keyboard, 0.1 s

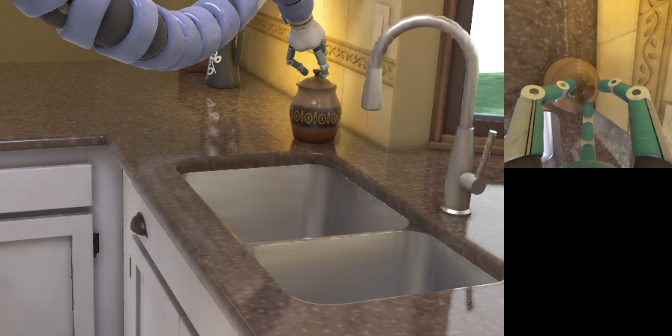R 178 383 2086, 32 82 48, 95 -29 -15, 38, tips 0 -29 146, 22 12 145, -24 14 146. Camera 798, 1 30 95, 100 -4 0

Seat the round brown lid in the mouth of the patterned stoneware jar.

> a4 r9 s6 x27 thumb 0 -4 1 index 5 3 2 middle -6 4 3
